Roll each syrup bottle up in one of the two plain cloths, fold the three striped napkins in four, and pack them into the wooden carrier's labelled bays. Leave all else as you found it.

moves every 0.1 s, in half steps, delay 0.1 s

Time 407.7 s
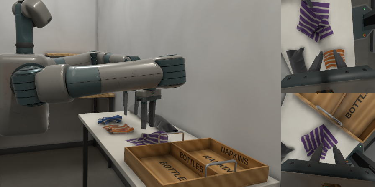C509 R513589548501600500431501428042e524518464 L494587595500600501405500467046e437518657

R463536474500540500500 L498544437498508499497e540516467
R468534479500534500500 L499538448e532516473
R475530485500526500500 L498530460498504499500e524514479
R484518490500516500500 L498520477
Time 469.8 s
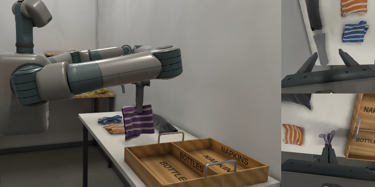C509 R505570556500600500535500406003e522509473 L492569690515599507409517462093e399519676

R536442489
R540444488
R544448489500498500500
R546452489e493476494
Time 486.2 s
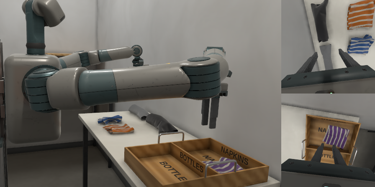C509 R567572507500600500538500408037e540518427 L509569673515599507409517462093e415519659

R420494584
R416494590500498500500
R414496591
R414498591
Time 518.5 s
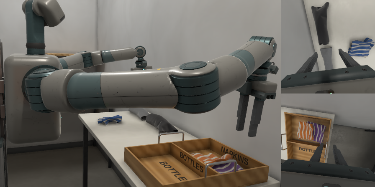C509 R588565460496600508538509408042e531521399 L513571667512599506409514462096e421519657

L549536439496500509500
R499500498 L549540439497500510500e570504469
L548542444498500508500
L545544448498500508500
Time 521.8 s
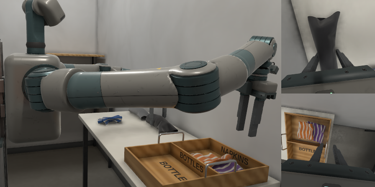C509 R588565460496600508538509408042e531521398 L534611645500600500408500461070e449536645

L498500499
L498500499500500500492
hold
hold
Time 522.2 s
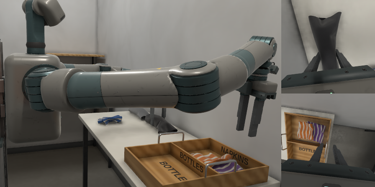C509 R588565460496600508538509408042e531521398 L534611645500600500408500461062e449536645

hold
L498500499500500500494
hold
hold
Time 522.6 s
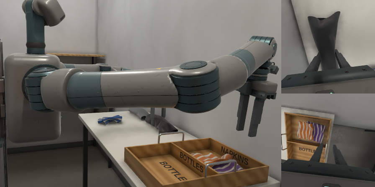C509 R588565460496600508538509408042e531521398 L534611645500600500408500461057e449536645

L498500499500500500490
L498500499500500500490
L498500499500500500490
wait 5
L496494499
L495484497
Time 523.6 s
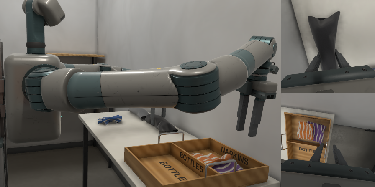C509 R588565460496600508538509408042e531521398 L534611645500600500408500461057e449536645

L495474497
L495464495
L493462494
L493458494
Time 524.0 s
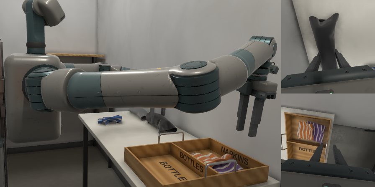C509 R588565460496600508538509408042e531521398 L533607644500600500408500461057e448534646

L492458492
L492458492
L490462489
L492462490
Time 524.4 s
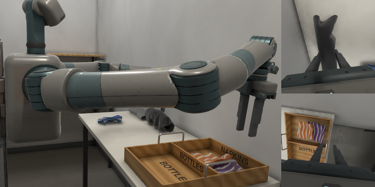C509 R588565460496600508538509408042e531521398 L532600643500600500408500461057e447531646

L494468492
L494474492498500499500
hold
hold
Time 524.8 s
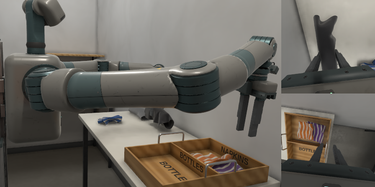C509 R588565460496600508538509408042e531521398 L531596642500600500408500461057e446529647

hold
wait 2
L495488488
L492476477e498482499
Re499496502 L487464462
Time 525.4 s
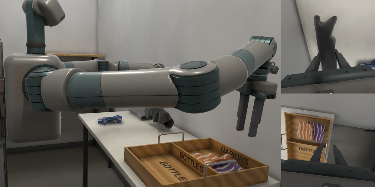C509 R588565460496600508538509408042e531521398 L531595640500600500408500461057e446528647

L482454450
L480452441
L478452436500500500500
L478460434
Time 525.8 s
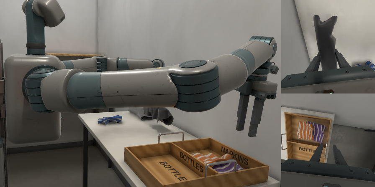C509 R588565460496600508538509408042e531520398 L529588633500600500408500461057e445525647

L479466432
L479474432
L477478430
L476480427
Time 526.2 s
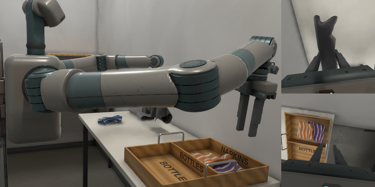C509 R588565460496600508538509408042e531520398 L525583620500600500408500461057e445522647

L474480425e508482492
L473480423
L473482421
L472484418
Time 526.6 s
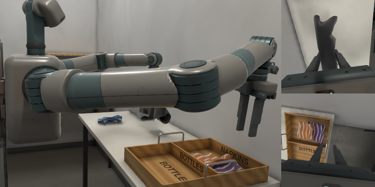C509 R588565460496600508538509408042e531520398 L522580608500600500408500461057e445520646

L474486419
L474486417
L476488417
L479490416
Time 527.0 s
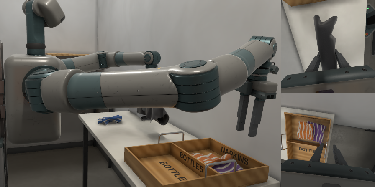C509 R588565460496600508538509408042e531520398 L518578594500600500408500461057e448518644

L480492418e532484473
L482494419
L484494419
L484498419
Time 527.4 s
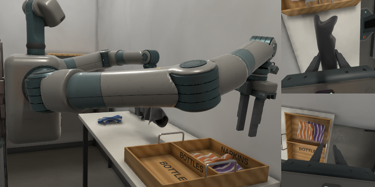C509 R588565460496600508538509408042e531520398 L515577580500600500408500461057e453516640

L486498420
L487498418
L487498418
L487498418
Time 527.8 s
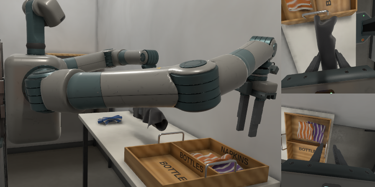C509 R588565460496600508538509408042e531520398 L513577567500600500408500461057e460515634

L489498416e544488450
L491498417e545488446
L493498416e544484443
L495500418
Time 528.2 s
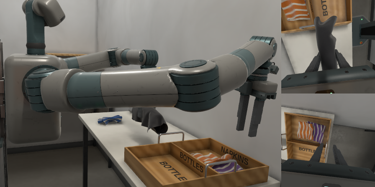C509 R588565460496600508538509408042e531520398 L512578551500600500408500461057e469512624

L497500418
L501498419
L503498418
L507498419
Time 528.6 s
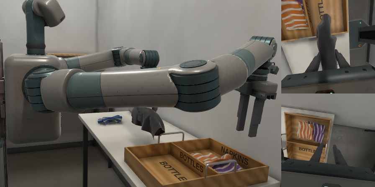C509 R588565460496600508538509408042e531520398 L513578537500600500408500461057e477511614

L510500422
L515500421
L517500420
L520502418501500498500
